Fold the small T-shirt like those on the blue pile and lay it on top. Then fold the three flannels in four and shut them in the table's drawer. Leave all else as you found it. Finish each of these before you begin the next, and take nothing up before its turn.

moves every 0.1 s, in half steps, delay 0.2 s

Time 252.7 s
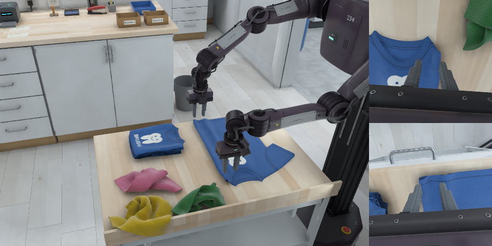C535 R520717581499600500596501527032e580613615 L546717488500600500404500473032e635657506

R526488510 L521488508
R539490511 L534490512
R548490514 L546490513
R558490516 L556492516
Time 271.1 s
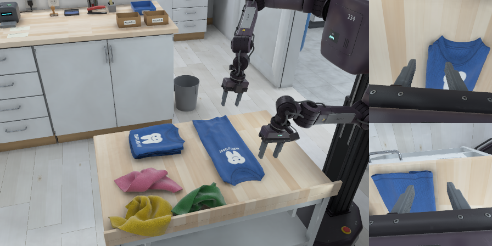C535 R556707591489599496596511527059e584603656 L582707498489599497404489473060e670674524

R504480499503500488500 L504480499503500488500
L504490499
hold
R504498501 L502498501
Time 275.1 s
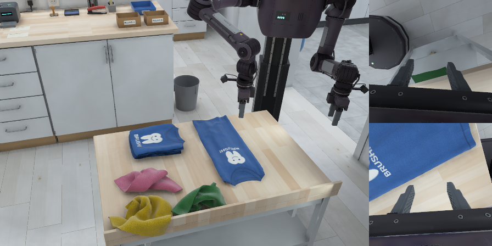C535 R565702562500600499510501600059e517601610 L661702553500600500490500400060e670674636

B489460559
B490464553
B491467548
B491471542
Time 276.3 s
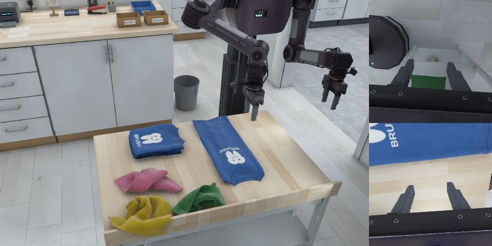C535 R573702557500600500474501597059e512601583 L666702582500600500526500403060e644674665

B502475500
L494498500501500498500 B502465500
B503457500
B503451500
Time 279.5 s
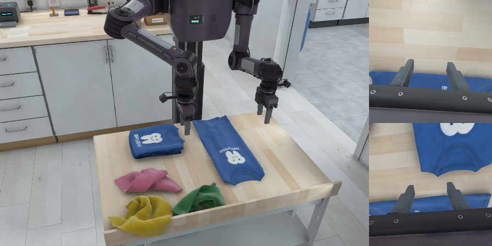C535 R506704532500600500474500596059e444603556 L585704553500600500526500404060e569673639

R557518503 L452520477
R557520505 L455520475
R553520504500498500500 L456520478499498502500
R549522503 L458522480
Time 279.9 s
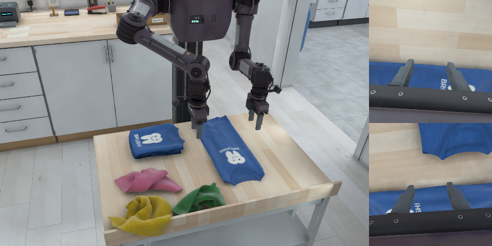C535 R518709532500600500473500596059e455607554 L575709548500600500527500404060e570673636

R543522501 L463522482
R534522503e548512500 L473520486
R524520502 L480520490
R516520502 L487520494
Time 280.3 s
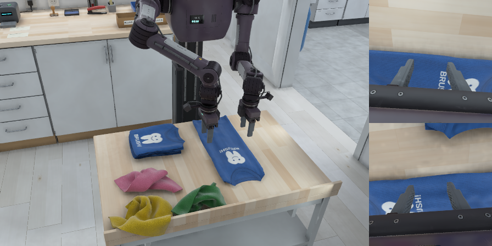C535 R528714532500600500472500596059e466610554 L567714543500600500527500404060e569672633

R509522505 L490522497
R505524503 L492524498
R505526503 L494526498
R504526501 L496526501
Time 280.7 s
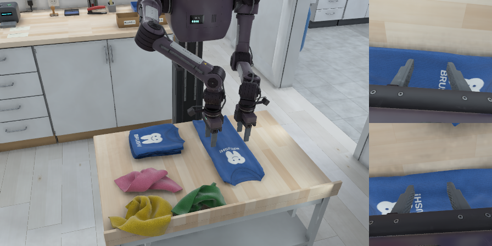C535 R530719532500600500472500596059e470613554 L565719542500600500527500404060e570672632

R504524501 L498524501
R503516503 L498518501
R501510504 L498510501
hold
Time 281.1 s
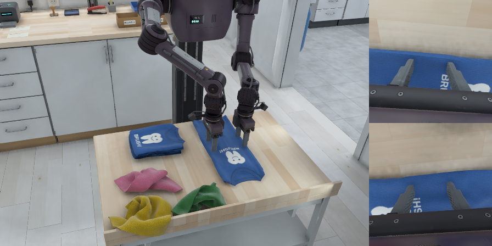C535 R532725532500600500472500596059e472617555 L564725542500600500527500404060e571672632

L499500502
hold
hold
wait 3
R498498499
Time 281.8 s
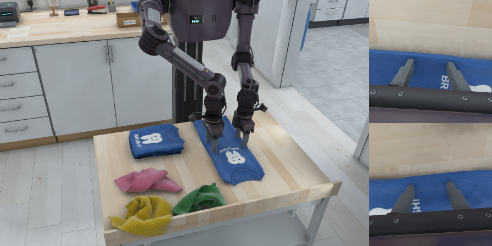C535 R531725532500600500472500596059e472617555 L564725542500600500527500404060e571672632

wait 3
R499500504 L499500502
R499502504 L499504502
R499506502 L499508502
R499506502 L499508502
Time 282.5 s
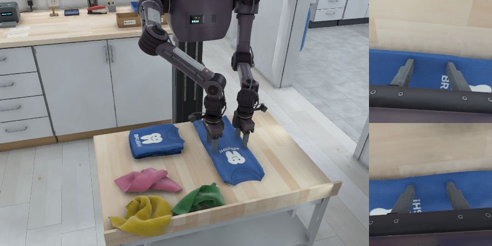C535 R531725532500600500472500596059e472617555 L564726542500600500527500404060e571671632

R499504502 L501508502
R499504502 L501508502
R499506502 L499508502
R499506502 L499508502
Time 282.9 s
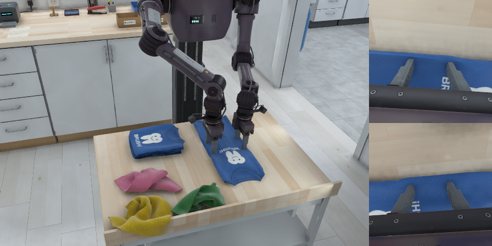C535 R531727532500600500472500596059e473618556 L564728542500600500527500404060e571671632

R499506502 L499510504
R499506502
R499506502
R499506502
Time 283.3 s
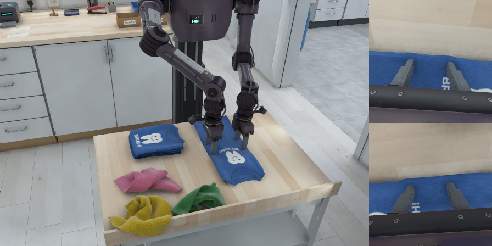C535 R531728532500600500472500596059e473619556 L564728542500600500528500404060e571671632

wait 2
R499506502500500500494 L499510502500500500493
R500506500 L500508500
R501504496500500500490 L501508498500500500490
R502504494499500502490 L502508494
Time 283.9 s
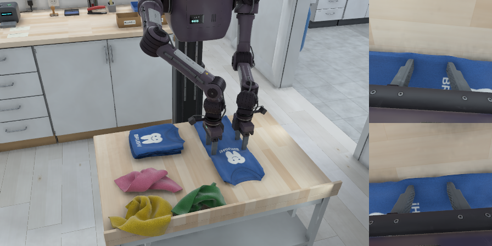C535 R531728532500600500473500596059e473619556 L564728541500600500528500404060e571671631

R502506494499500502490 L503508495500500500490
R501506496500500500491 L503508497
R501504496500500500490 L502508499500500500495
R501504498500500500495 L503508497
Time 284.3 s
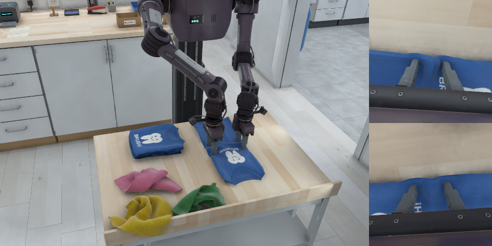C535 R532728531500600500473500596043e475619556 L564728540500600500527500404041e572671630

R501506496500500500490 L503508497500500500493
R501506496 L503508497
R501506496500500500494 L502506499500500500494
R502506494 L503506497
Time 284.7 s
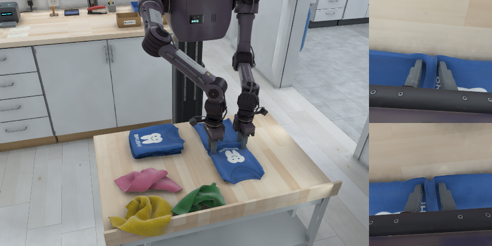C535 R532728530500600500473500596030e475619556 L565728539500600499527500404029e572670629

R499506496500500500493 L503508497501500498494
R499506496 L503508495
R499506498500500500494 L503508497502498501493
R499506496 L501508496
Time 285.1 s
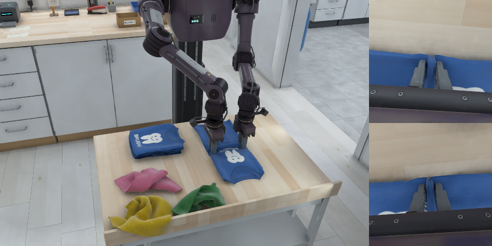C535 R533728528500600500472500596017e476619557 L565728538500600499527499404018e572670628

R502506494500500500494 L501508496500500500494
R502508494499500502494 L503508497500500500494
R499506496 L503508497500500500500
R500506494 L503508497
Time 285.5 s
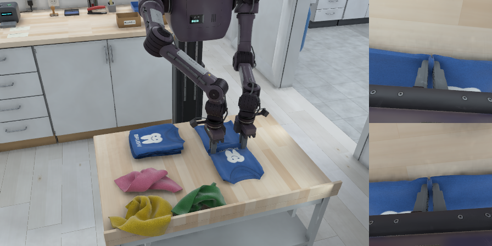C535 R533728527500600500472500596007e477620557 L565728537500600500528500404008e572669627

L503508497
hold
hold
hold
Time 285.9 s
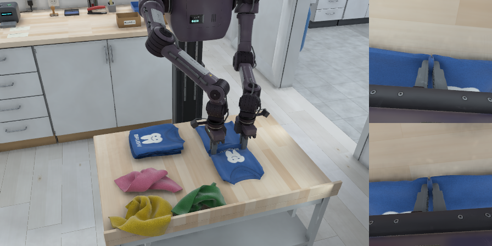C535 R533728526500600500472500596007e478620557 L566728536500600500528500404007e572669625

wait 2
R499504498 L502504501
R500500494 L502500499
R500492492 L503494495501500498500
R501484490499500498500 L504486493
R503478490 L505480491
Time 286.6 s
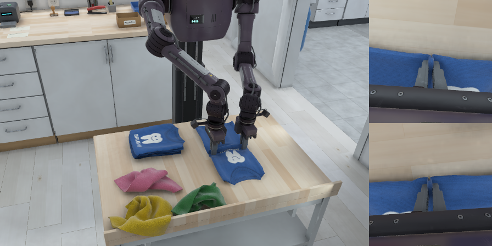C535 R533728525499600500472500596007e479619557 L566728535500600500528500404007e572669625

R502476492 L503476490
R502476492 L502476492
R503474490 L505476491
R503472488 L505472489
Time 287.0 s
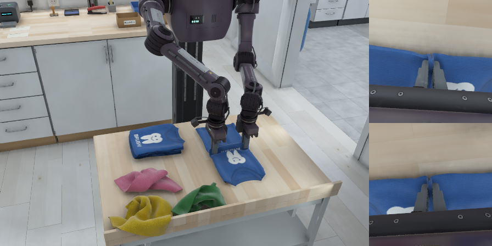C535 R534723523501600500472500596007e478617556 L567723532500600500528500404007e572668623

R504470486 L504470486
R502468486 L504468486
R504466486 L504466486
R504464486 L504464485
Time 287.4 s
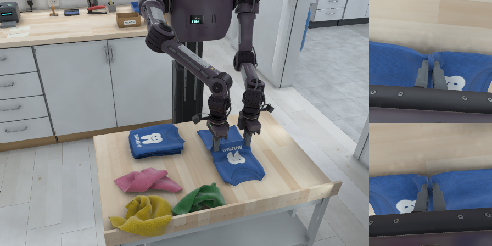C535 R535717519501600500472500596007e478614556 L568717529500600500528500404007e572666620

R504462485 L506464485
R504464486 L506462485
R504464486 L504464485
R502464486 L504466485
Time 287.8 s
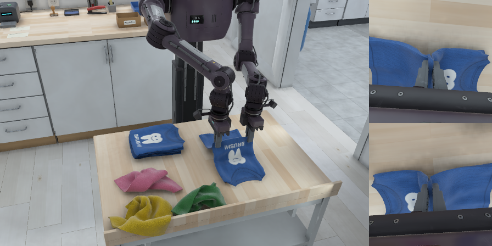C535 R536709515501600500472500596007e480610555 L569709525500600500528500404007e571663615

R503466488 L505468489
R503470488 L505468489
R503474490 L503472490
R502476494 L503476490
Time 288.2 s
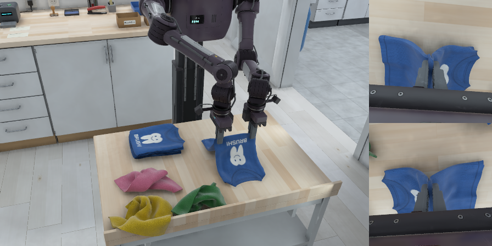C535 R537703512501600500472500596007e481607555 L570703522500600500528500404007e571661612

R502480494 L502482494
R499486496 L501486496
R498490499 L500490500
L501494502
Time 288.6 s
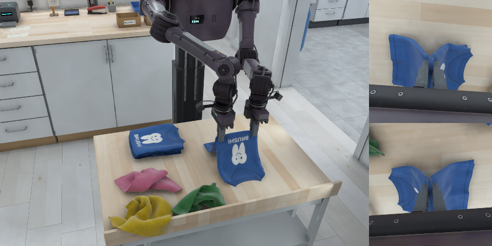C535 R537699510501600500472500596007e483605556 L570699520500600500528500404007e571659609

hold
hold
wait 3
R498500506
hold
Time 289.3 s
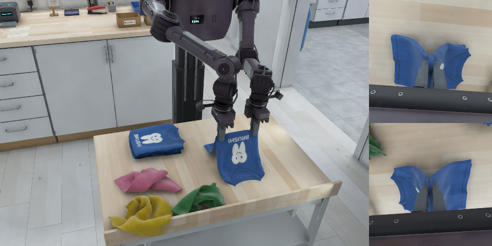C535 R537698510501600500472500596007e483604556 L571698520500600500528500404007e571658609

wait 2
L499498502
R497490503e512490503 L499490502e502488494
R497478503e512478503 L499478502e502474494
R499462504e512468503 L499464504e502460494
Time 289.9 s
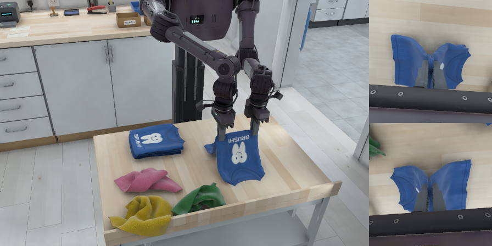C535 R537698510501600500472500596007e483603556 L571698519500600500528500404007e571658609

R498452506e510462503 L499454504e502452494
R497444505e508456502 L499444504e500450492
R497448503e510458503 L499446502e500452492
R497458503e512464503 L499458502e502454492
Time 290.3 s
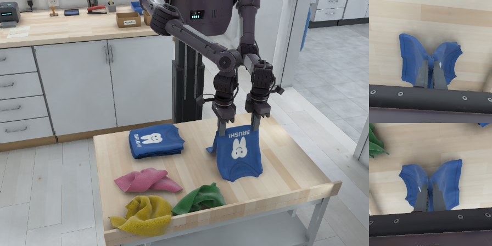C535 R537691510500600500472500596007e483597556 L570691519500600500528500404007e571652609

R499460504e512466503 L499460502e502454492
R499458504e512466503 L499458502e502454492
R499458504e512464503 L499458502e502454494
R497460503e512464503 L501460504e502454494
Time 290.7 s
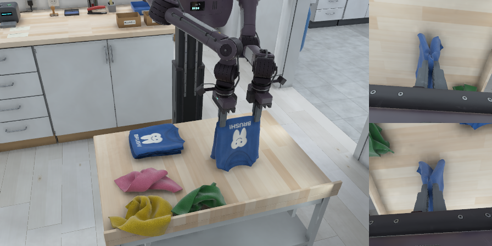C535 R537681510500600500472500596007e483587556 L570681519500600500528500404007e571643609

R497460503e512466503 L501460504e502454494
R499458504e512466503 L499458504e502454494
R498462506e512466503 L499462502e502454494
R498470506e514470504 L499470502e503456495
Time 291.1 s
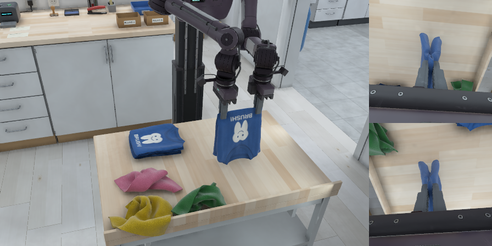C535 R537672510501600500472500596007e483578556 L571672519500600500528500404007e571634609

R497482503e514484504 L499482504e503468495
hold
R499498504
L501498502
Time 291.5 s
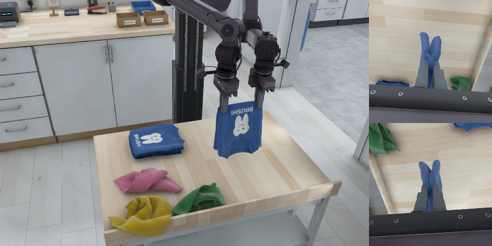C535 R537666510500600500472500596007e483571556 L570666520500600500528500404007e571626609

hold
hold
hold
hold
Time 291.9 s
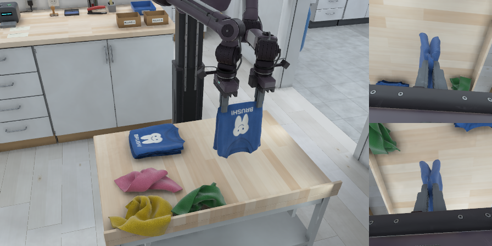C535 R537666510501600500472500596007e483571556 L571666519500600500528500404007e571626609

B499497502
B496492506
B493485510
B491479514
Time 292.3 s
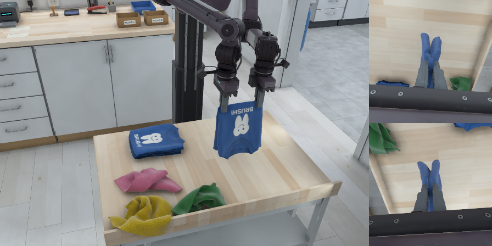C535 R538666510500600500472500596007e482571556 L571666520500600500528500404007e570626610

B488473518
B486467522
B484462526
B482457530
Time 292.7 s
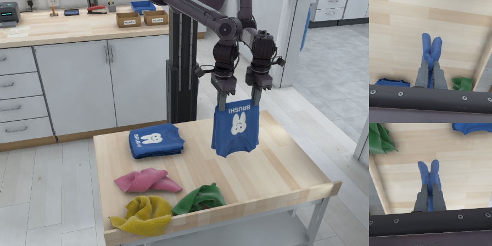C535 R535666512500600500468500595007e477571556 L567666524500600500532500405007e564626613

B480453533
B479449535
B478445537
B476442540
